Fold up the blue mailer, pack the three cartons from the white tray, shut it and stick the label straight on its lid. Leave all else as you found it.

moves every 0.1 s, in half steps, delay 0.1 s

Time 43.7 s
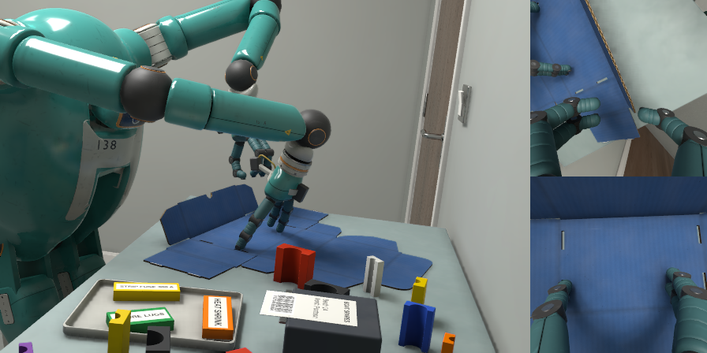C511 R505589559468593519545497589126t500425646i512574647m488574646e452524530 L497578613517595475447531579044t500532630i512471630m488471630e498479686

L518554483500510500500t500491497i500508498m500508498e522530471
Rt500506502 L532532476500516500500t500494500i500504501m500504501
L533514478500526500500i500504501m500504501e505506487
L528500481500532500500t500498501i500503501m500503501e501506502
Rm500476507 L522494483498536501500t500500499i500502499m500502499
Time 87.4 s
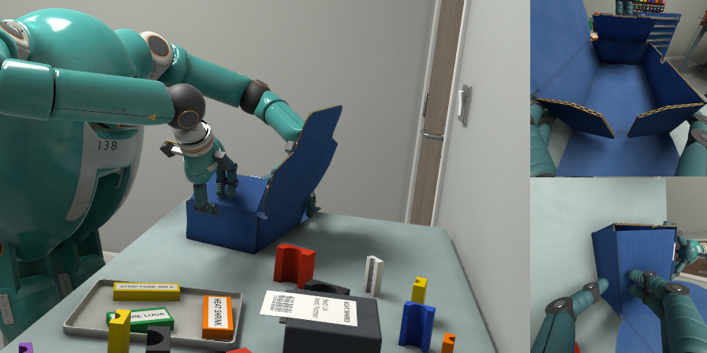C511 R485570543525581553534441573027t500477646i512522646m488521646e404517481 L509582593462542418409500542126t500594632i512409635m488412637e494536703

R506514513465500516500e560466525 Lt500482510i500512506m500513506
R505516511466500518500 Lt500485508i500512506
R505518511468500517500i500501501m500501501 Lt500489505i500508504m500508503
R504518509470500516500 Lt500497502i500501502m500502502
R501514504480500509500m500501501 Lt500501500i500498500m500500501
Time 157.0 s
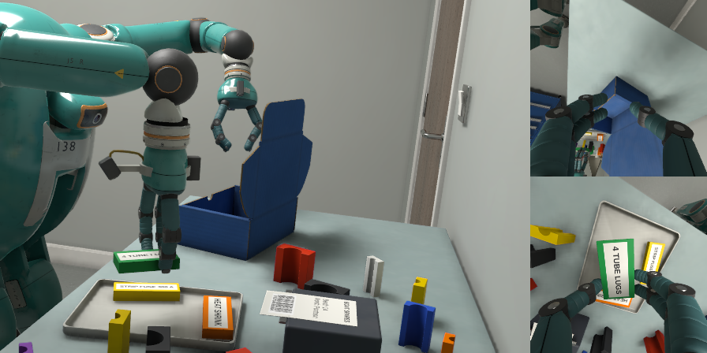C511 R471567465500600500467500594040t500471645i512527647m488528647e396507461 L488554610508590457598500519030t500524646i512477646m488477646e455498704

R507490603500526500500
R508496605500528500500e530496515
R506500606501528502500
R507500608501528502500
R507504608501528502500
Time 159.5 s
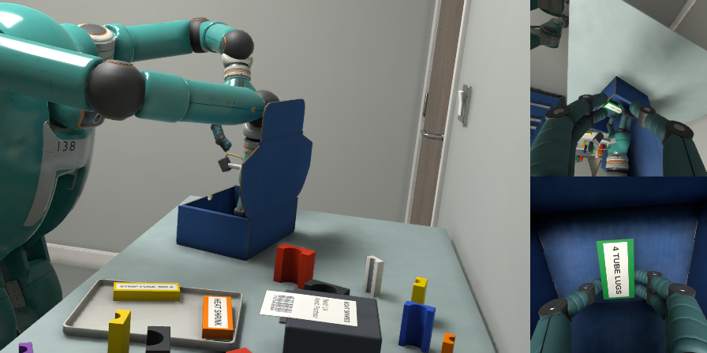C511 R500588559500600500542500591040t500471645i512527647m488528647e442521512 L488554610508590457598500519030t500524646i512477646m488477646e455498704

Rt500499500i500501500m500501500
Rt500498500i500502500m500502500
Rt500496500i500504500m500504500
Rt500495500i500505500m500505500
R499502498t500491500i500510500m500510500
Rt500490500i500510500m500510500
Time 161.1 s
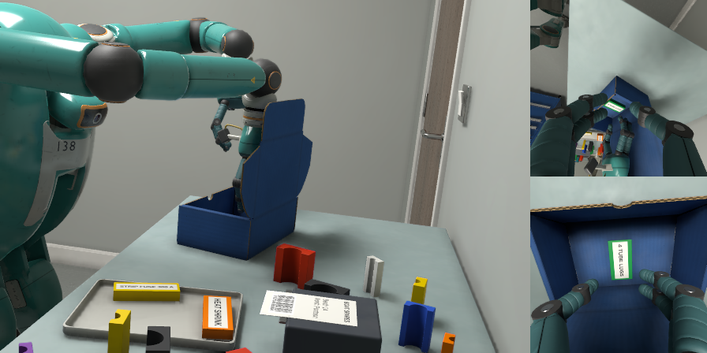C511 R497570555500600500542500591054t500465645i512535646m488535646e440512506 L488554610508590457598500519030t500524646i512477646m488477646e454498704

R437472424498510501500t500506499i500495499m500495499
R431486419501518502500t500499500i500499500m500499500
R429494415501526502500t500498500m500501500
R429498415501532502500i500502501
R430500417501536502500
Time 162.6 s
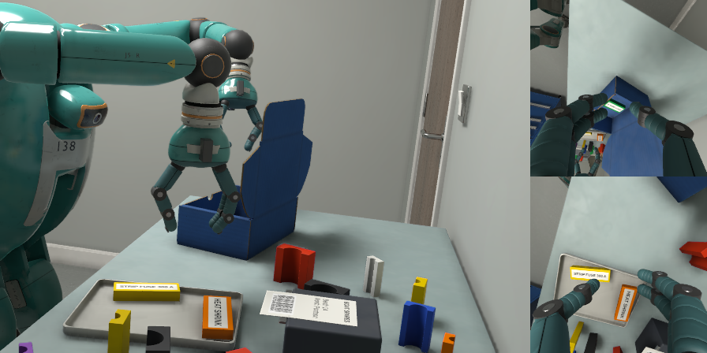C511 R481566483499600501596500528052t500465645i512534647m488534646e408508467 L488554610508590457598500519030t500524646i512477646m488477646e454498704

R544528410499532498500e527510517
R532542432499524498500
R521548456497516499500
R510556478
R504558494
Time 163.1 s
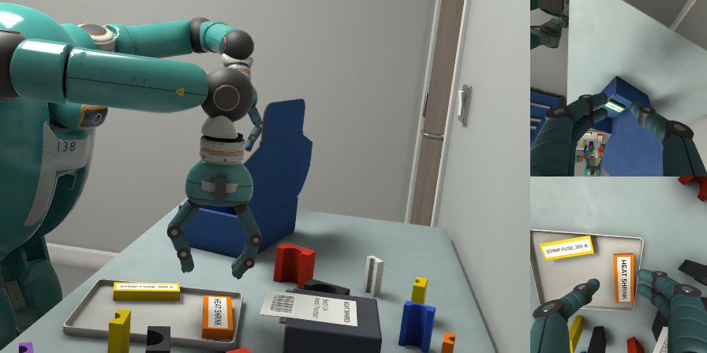C511 R488577467499600500600501509052t500465645i512534647m488534646e414513471 L488554610508590457598500519030t500524646i512477646m488477646e455498704

R501540502
R500514500
hold
hold
R501510502
R499518503
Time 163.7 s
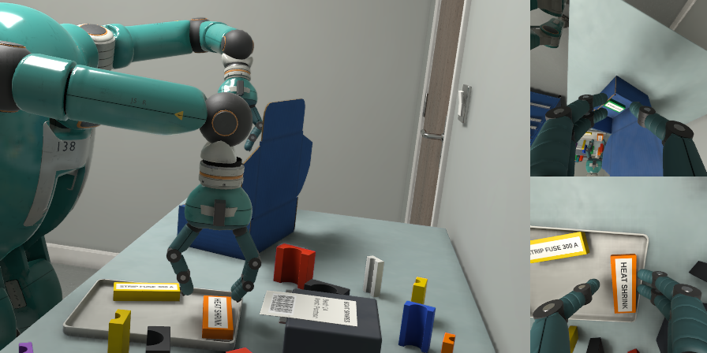C511 R488582467500600500600500509052t500465645i512534647m488534646e414516471 L488554610508590457598500519030t500524646i512477646m488477646e455498704

R496522502
R494518501
R487512499
R480504500
R475504498
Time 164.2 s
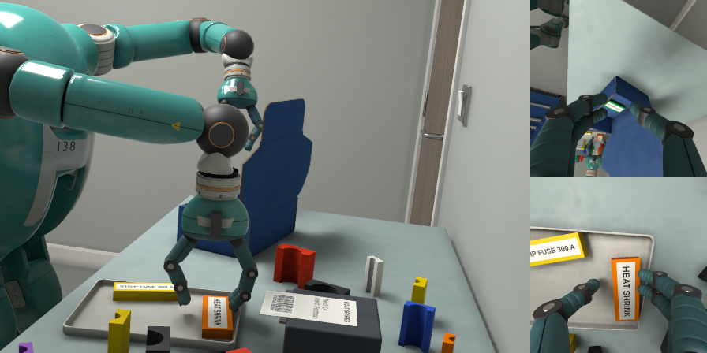C511 R486586467500600499600500509053t500465645i512535647m488535646e411518470 L488554610508590457598500519030t500524646i512477646m488477646e455498704

R475506498m500499501
R484504498i500499500
R494504501501500502500
R503504501
R507504501i500498500
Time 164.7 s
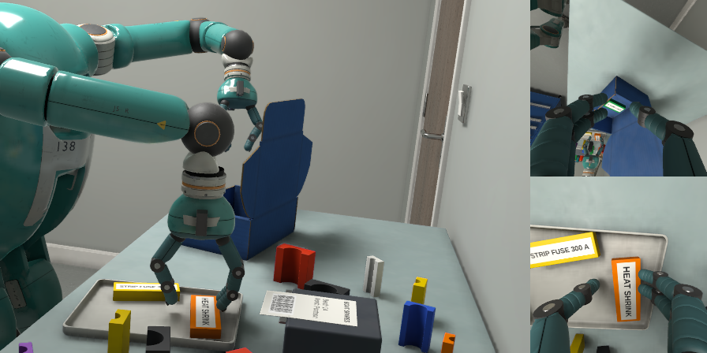C511 R483586467501600500600499509053t500465645i512535647m488535647e408517468 L488554610508590457598500519030t500524646i512477646m488477646e455498704

R506506499
R502510499m500499500
R502512499
R501510502i500501500
R501506502m500500499
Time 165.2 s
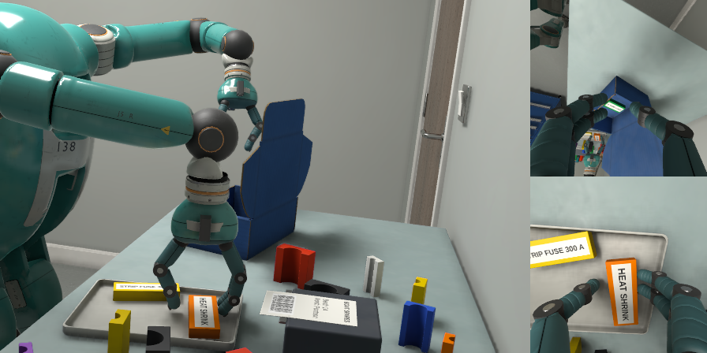C511 R484589467500600500600500509052t500465645i512533647m488534647e410519469 L488554610508590457598500519030t500524646i512477646m488477646e455498704

Rm500501500
Rt500504500i500496500m500496500
Rt500505500i500495500m500495500
hold
Rt500504500i500495500m500495500
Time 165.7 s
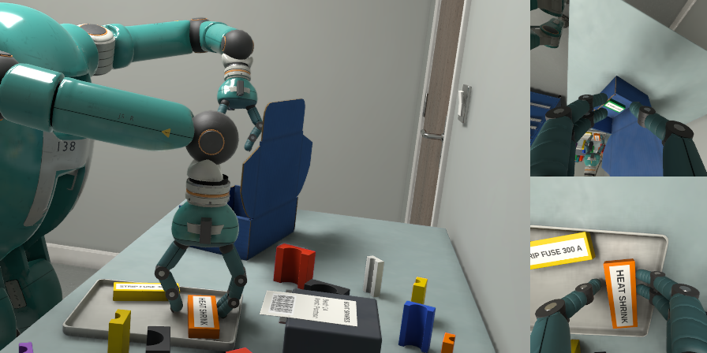C511 R484589467500600500600500509044t500469645i512530647m488530646e410519469 L488554610508590457598500519030t500524646i512477646m488477646e455498704

R499502498t500504500i500495500m500495500
Rt500504500i500495500m500495500
Rt500504500i500495500m500495500
Rt500499500i500495500m500501500
Rt500502500i500498500m500498500
Rt500506499i500497499m500496499
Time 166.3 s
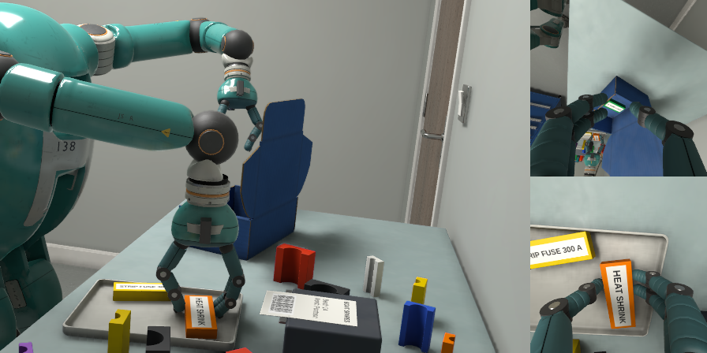C511 R484589467500600500600500509038t500471646i512525647m488527647e410519469 L488554610508590457598500519030t500524646i512477646m488477646e455498704

Rt500510497i500495498m500493498
Ri500494498
Rt500509498i500493499m500493499
Ri500493499m500493499
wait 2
R500490500
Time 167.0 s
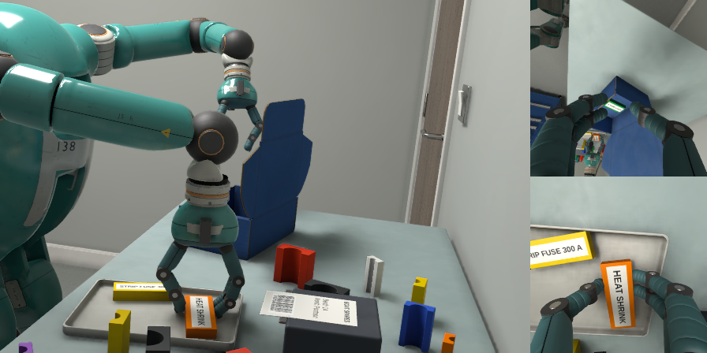C511 R484589467500600500600500509035t500473645i512525647m488526646e410519469 L488554610508590457598500519030t500524646i512477646m488477646e455498704

R500478500
R500460500
R499448503e497470497
R498436505500498500500e497464497
R496432510500496500500e494466496
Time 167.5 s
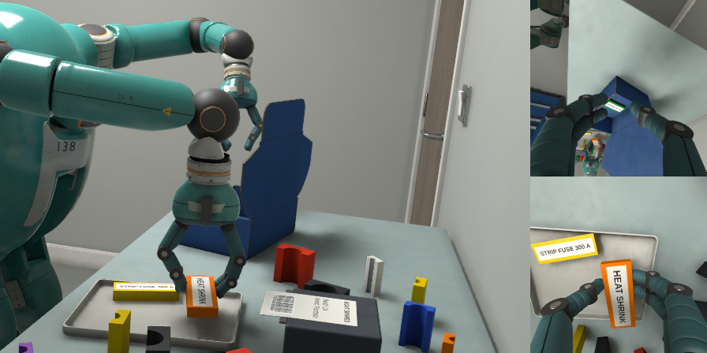C511 R484578467500600500600500510035t500473645i512525647m488526647e409513468 L488554610508590457598500519030t500524646i512477646m488477646e454498704

R488440533500488500500e489470494
R478452561501478502500
R470464582501472502500
R466480593500468500500
R463490598500466500500
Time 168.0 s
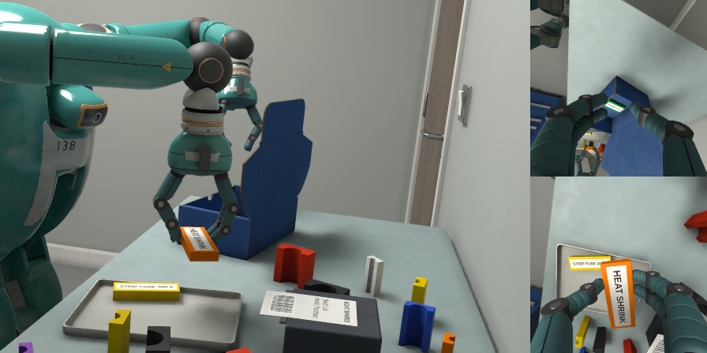C511 R478566484500600500596500530035t500473645i512525647m488526647e405507466 L488554610508590457598500519030t500524646i512477646m488477646e454498704

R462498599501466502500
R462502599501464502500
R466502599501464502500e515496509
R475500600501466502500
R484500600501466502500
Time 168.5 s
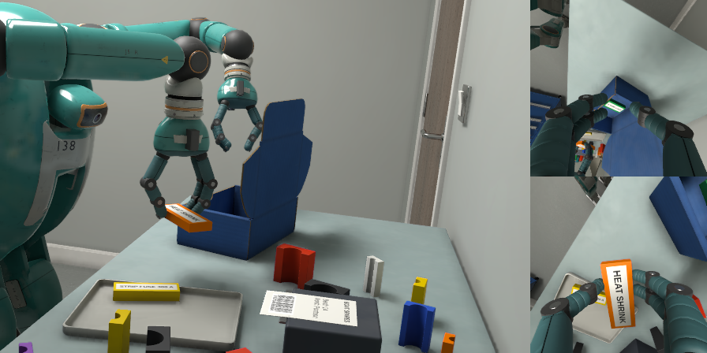C511 R469565511500600499581500559035t500473645i512525647m488526647e408507468 L488554610508590457598500519030t500524646i512477646m488477646e454498704

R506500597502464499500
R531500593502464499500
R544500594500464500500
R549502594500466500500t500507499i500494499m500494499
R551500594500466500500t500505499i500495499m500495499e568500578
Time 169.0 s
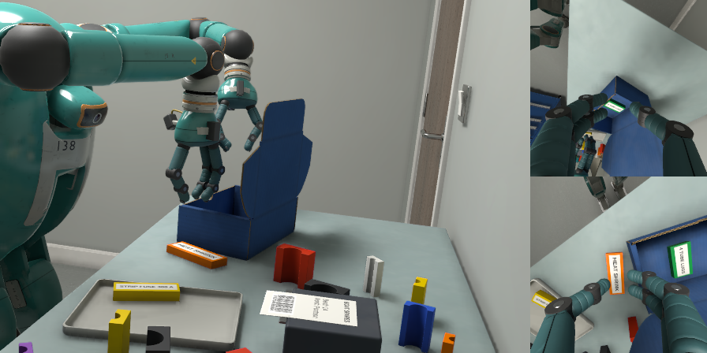C511 R477566537500600500557500582021t500481644i512519645m488520645e425510482 L488554610508590457598500519030t500524646i512477646m488477646e454498704

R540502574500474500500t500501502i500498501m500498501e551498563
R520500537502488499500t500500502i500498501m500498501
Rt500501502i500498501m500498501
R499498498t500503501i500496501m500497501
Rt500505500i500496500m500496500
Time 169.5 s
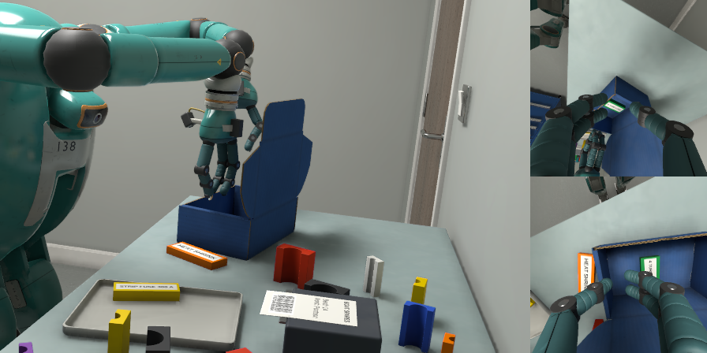C511 R482566547500600500547500588014t500484646i512515646m488516646e432509491 L488554610508590457598500519030t500524646i512477646m488477646e454498704

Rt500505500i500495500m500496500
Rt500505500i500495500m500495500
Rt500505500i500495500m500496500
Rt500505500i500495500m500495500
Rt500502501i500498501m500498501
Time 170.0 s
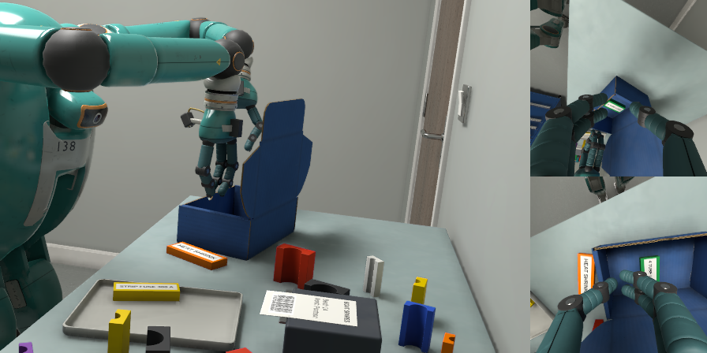C511 R482566547500600500547500588002t500491646i512509647m488511646e432509491 L488554610508590457598500519030t500524646i512477646m488477646e455498704

Rt500488505i500513505m500512505
Rt500466507i500534506m500530505
Rt500447502i500556501m500547503
Rt500447496i500553496m500547498
Rt500466495m500532497
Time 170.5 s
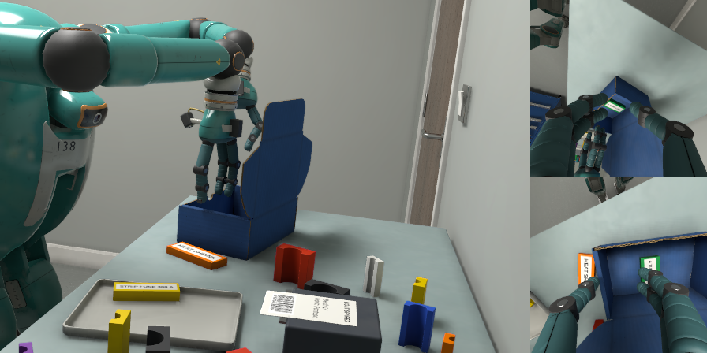C511 R482566547500600500547500588091t500445651i512555652m488551652e432509491 L488554610508590457598500519030t500524646i512477646m488477646e455498704

Rt500483496i500519495m500523495
Rt500491497m500513496
hold
R497500493500494500500
R485498474500480500500
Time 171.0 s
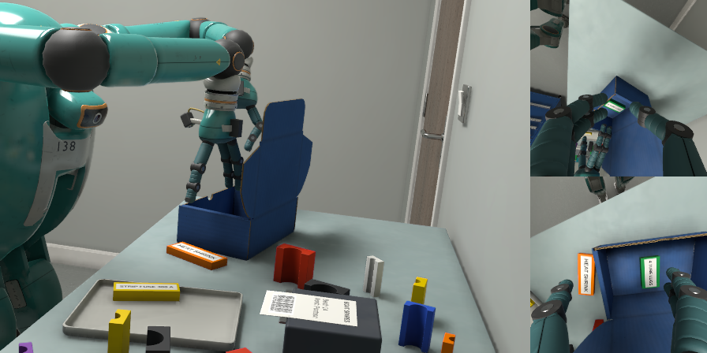C511 R481566546500600500546500589126t500425646i512574647m488573647e432509490 L488554610508590457598500519030t500524646i512477646m488477646e455498704

R474498454500470500500 L501500502
R469500448500466500500
R469500448500464500500
R471500452500464500500 L500500500
R475500456500468500500
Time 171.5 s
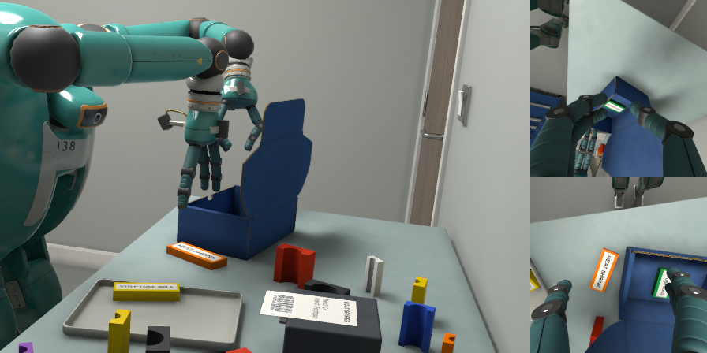C511 R474565534500600500516500599126t500424646i512574647m488574647e422509479 L488554610508590457598500519030t500524646i512477646m488477646e454498704

R481502467500474500500
R490504476500478500500
R492504482498478501500
R492504482498478501500t500501500
R493506483500476500500
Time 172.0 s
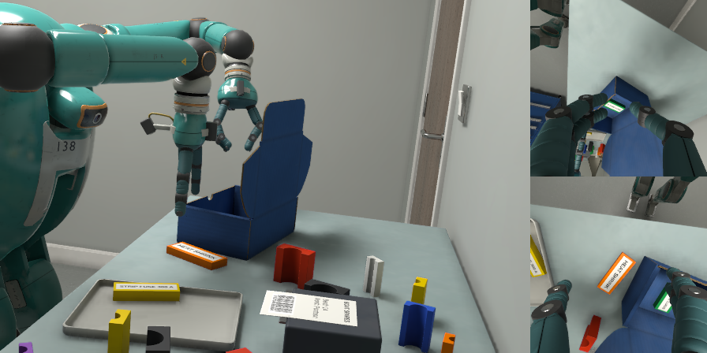C511 R470566527500600500494500600126t500425646i512574647m488574647e417509474 L488554610508590457598500519030t500524646i512477646m488477646e454498704

R496508484500472500500
R498510486500468500500e491498493
R498510486500466500500i500499500m500499500
R499512487500466500500
R500514489500468500500
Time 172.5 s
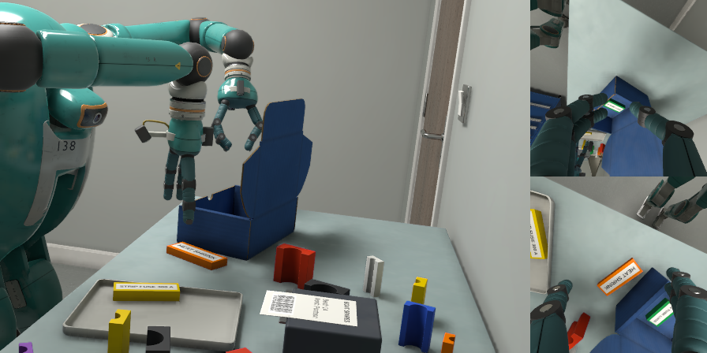C511 R470568523500600500468500595126t500425646i512573647m488573647e415509472 L488554610508590457598500519030t500524646i512477646m488477646e454498704

R502514490500470500500
R504514494500472500500t500501500m500499500
R506516498500476500500t500505502i500497501m500496501
R508518499500478500500t500501500i500501500m500499500
R509518501500478500500t500504501i500497501m500497501
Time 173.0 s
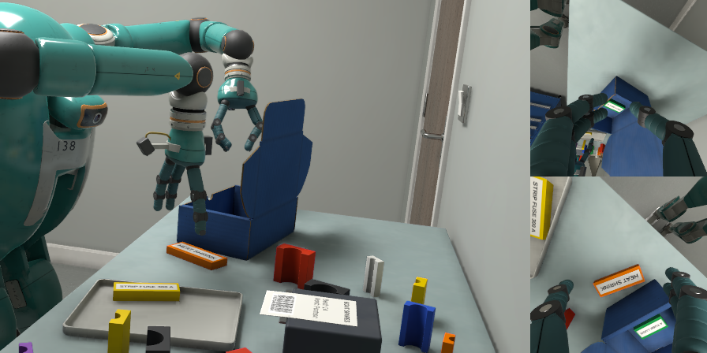C511 R471573521500600500443500582126t500428647i512572648m488570647e414512472 L488554610508590457598500519030t500524646i512477646m488477646e454498704

R510518502500478500500t500498499i500502499m500501499
R515524505500474500500t500502501i500498501m500498501
R522532510500472500500t500506502i500496501m500495501
R529540516500472500500t500499500i500501500m500501500
R528536519500478500500t500501500i500499500m500499500
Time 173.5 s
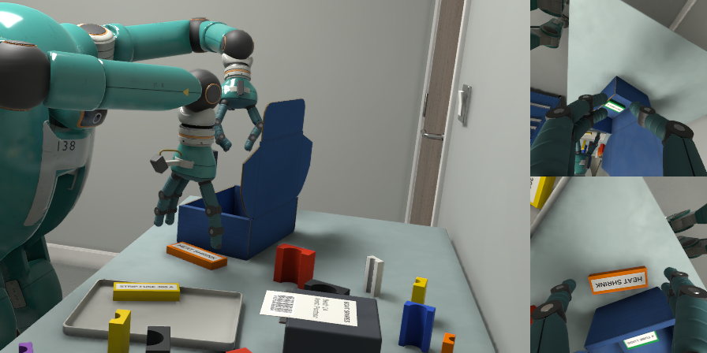C511 R476581523499600500425500566120t500432648i512570648m488568648e418517475 L488554610508590457598500519030t500524646i512477646m488477646e454498704

R515520511499488498500t500503501i500497501m500497501
R503506503t500507501i500495501m500494501
Rt500497498i500501498m500503498
R500500500i500503498m500505498
R503504501
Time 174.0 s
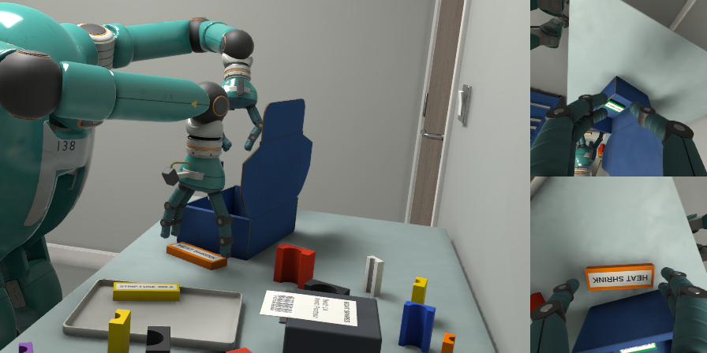C511 R478583525500600500421500562121t500431646i512569647m488568647e420518477 L488554610508590457598500519030t500524646i512477646m488477646e454498704

R503514503500498500500
R502524504500496500500
R502526504500496500500m500501500
R503522503e503504503
R501518502
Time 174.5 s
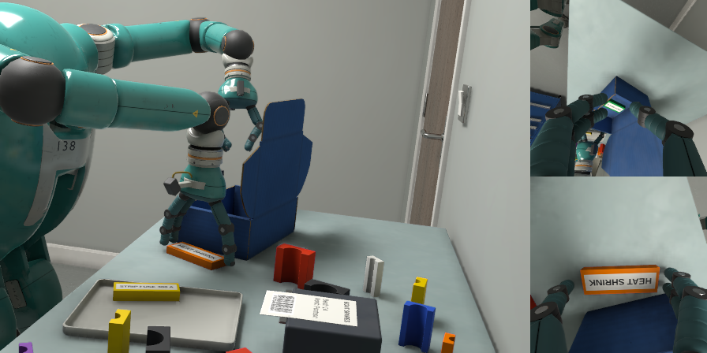C511 R478588525500600499420500560126t500428645i512571647m488571646e421521478 L488554610508590457598500519030t500524646i512477646m488477646e454498704

R500514500
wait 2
Rt500503500i500497500m500497500
Rt500506500i500495500m500494500
Ri500495500
Ri500494500m500494500
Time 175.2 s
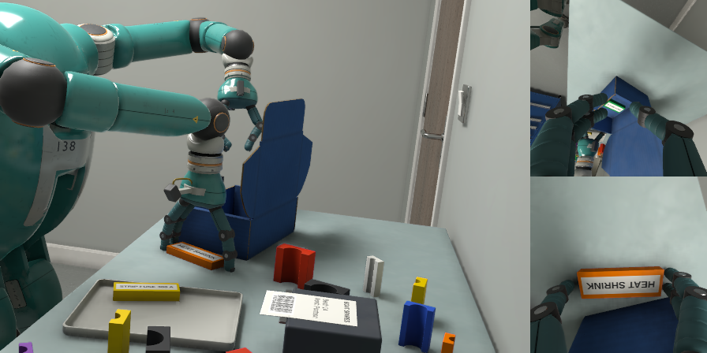C511 R478590525500600500420500560118t500432645i512567646m488567646e421521478 L488554610508590457598500519030t500524646i512477646m488477646e454498704

Rt500504501i500494501m500494501
Rt500504501i500494501m500493501
Ri500494501m500493501
R500504500t500504500i500494500
Rt500504500i500494500m500494500
Rt500504500i500494500m500494500
R500504500500500500500t500504500i500494500m500494500
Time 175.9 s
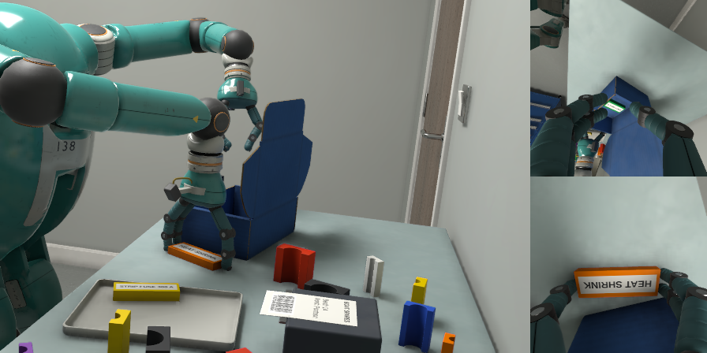C511 R478590526500600500420500560108t500435645i512560646m488560646e421521478 L488554610508590457598500519030t500524646i512477646m488477646e454498704

Rt500500501i500498501m500493501
Rt500503501i500496501m500496501
Rt500508502i500494501m500494501
Rt500513502i500491501m500492501
hold
Rt500513502i500489502m500489502
Ri500489501m500489501
hold
R499504498
R498496496
R498484494
R495466493500502500500
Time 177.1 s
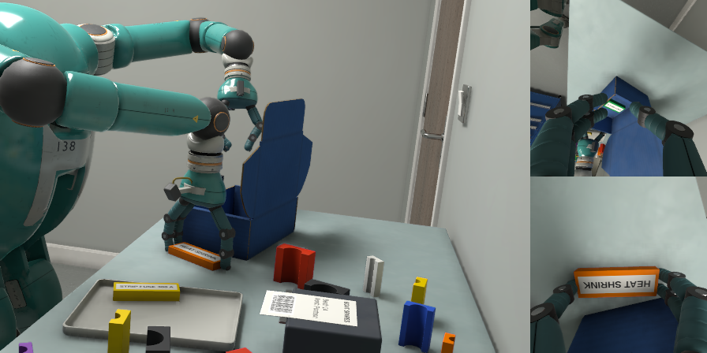C511 R478589525500600500420500560104t500437645i512558646m488558646e421521478 L488554610508590457598500519030t500524646i512477646m488477646e454498704

R492454491500504500500
R486446488500510500500
R483442492500516500500
R483444496500524500500
R484450503500528500500
